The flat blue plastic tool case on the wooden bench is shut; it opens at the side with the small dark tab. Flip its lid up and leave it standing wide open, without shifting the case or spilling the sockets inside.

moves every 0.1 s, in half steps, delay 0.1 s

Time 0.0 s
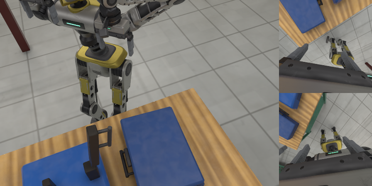C551 R401634451500600500409500541110e354601501 L469655425500600500409500541110e525621464

hold
L500508488497504496500
L498520470492508489500
L497536447484512483500
L496548429481514479500
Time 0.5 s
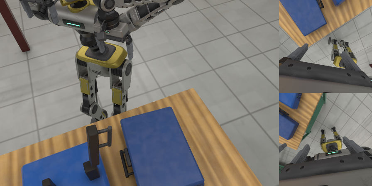C551 R401634451500600500409500541110e354601501 L468660419507600493411509546110e523620461

L494554420481516477500
L495556417479518476500
L496556419479518476500e471500449
L496558421479518478500e472510444
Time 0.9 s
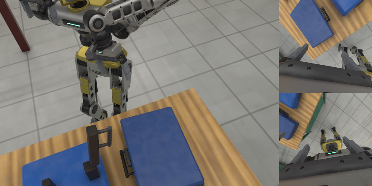C551 R401634451500600500409500541110e354601501 L467671401523595477422532553110e516617452

L496560421479516478500e474518442
L497560423479516478500e468514445
L495562425479518478500e465510450
L497564427479518478500e466522446
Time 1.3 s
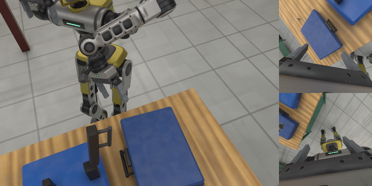C551 R401634451500600500409500541110e354601501 L466685385534585460436552556110e509620440

L498566429479516478500e468530443
L501568433479516478500e470538443
L502572438479518478500e471542447
L503574444479518478500e473552446
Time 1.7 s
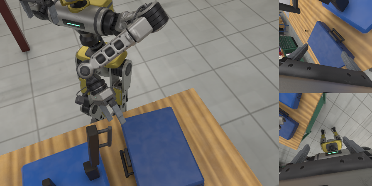C551 R401634451500600500409500541110e354601501 L466700370542572444454570555110e502628428

L505570454481516479500e472548455
L506560468485512485500e473534467
L504542481490508492500e480522480
L504526491495504497500e489514488
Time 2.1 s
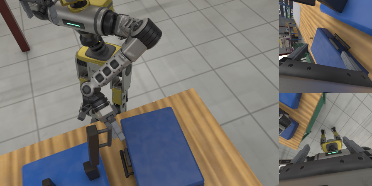C551 R401634451500600500409500541110e354601501 L467713363544560433467580550110e496636420

L504512497498500498500e497508495
L502504500
hold
hold
L508532490
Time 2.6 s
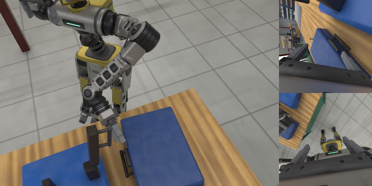C551 R401634451500600500409500541110e354601501 L467714363544559432468581549110e496637419

L516560480
L521560473
L523540471
L523526473
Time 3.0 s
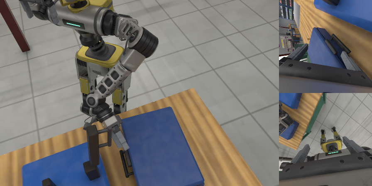C551 R401635450500600500409500541110e354601501 L471724358544559432468581549110e494643416

L520520478
L511510483
L505498493
L502486500496498503500
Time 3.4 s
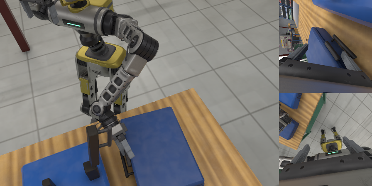C551 R401635450500600500409500541110e354601501 L474728353544559432468581549110e494644416

L503476504495496503500e518494509
L507462507489490508500
L512442508484484511500
L517432515480480514500
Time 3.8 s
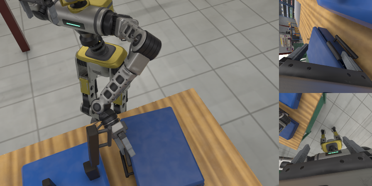C551 R401635450500600500409500541110e354601501 L475722354545557431462582543110e499642418

L522428516479476517500
L528428519479474519500
L533428520481474518500e546488534
L537432521484472520500e548496535
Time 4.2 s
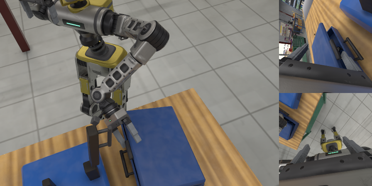C551 R401635450500600500409500541110e354601501 L481706358550553432445581522110e508638425

L539436523484472520500e544498534
L543440522486470519500e544500534
L546444523488470521500
L550446525490470520500
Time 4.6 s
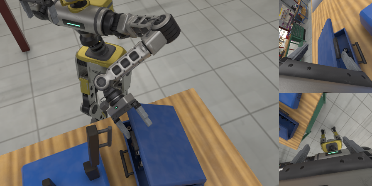C551 R401634451500600500409500541110e354601501 L489693363557554437431573500110e518638433

L552452524492470520500
L545462521493474518500
L534474518495482513500
L518486509497490507500
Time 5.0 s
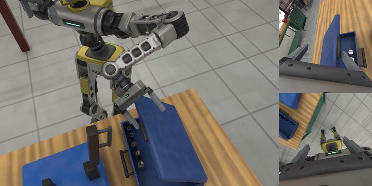C551 R401634451500600500409500541110e354601501 L499683368560559446423561482110e526641440

L507496503
hold
L500500500
L502498500500500500460
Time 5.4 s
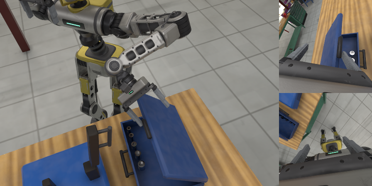C551 R401634451500600500409500541110e354601501 L501682369560560447423560479110e526641440

L509494502499500504460
L522488506498500511460
L537482511495500515460
L552476514493500518460
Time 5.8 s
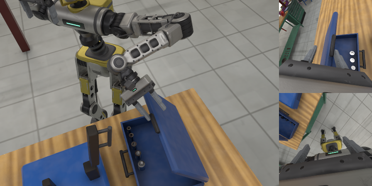C551 R401634451500600500409500541110e354601501 L506680370556563446419554478031e532648444

L562476516494500522484
Re500500502 L567476517493500526500e517662511
L571482518493500528500e497644507
L578488523493498526500e493602514
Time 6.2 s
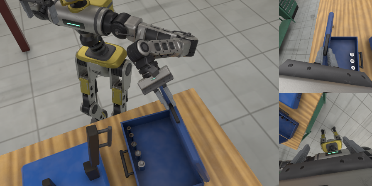C551 R401634450500600500409500541110e354600501 L519675373543569442410536477015e536679448

L580492524493498526500e497568523
L580498522493498526500e499546527
L580502520493498526500e502534528
L576506521493498526500e504526530
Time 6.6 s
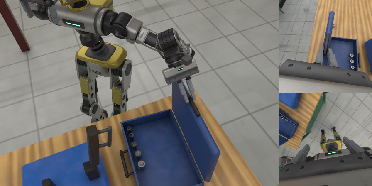C551 R401634451500600500409500541110e354600501 L537674378528573438405516475015e536691453

L565510517494500522500e506518527
L552510514495500515500e504512522
L535508511496498511500e503508516
L522504506498498509500e502504512
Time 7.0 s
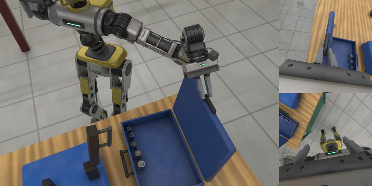C551 R401634451500600500409500541110e354601501 L548676381518574436403501474016e536695458

L511502504
hold
hold
hold
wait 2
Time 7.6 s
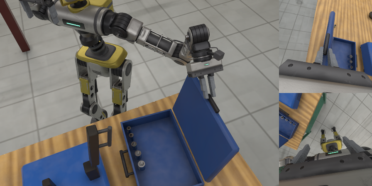C551 R401634451500600500409500541110e354601501 L550676382517574435403500474016e537695459

L500482510500500500540e507486503
L499462523500500500540e511474504
L495436538500500500540e515458505
L493422546500500500540e518446507
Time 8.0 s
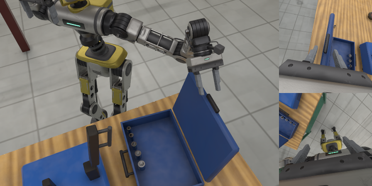C551 R401634451500600500409500541110e354601501 L549669387517574435404499474060e539690459

L494428542500500500540e515448505
L497444533502500500522e511456506
L498466521e507470507
L497486507500500500500
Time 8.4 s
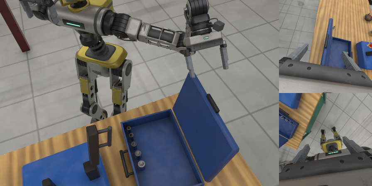C551 R401634451500600500409500541110e354601501 L548656394517575436403500474110e541680461

L500498500
hold
hold
hold
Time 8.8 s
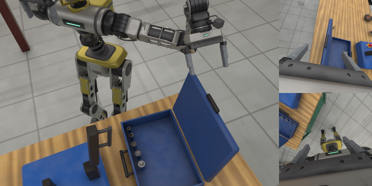C551 R401634451500600500409500541110e354601501 L548656394517574435403500474110e541680461

hold
hold
hold
hold
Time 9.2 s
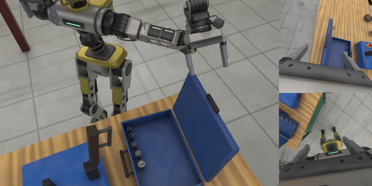C551 R401634451500600500409500541110e354601501 L548656394517574435403500474110e541680461

done
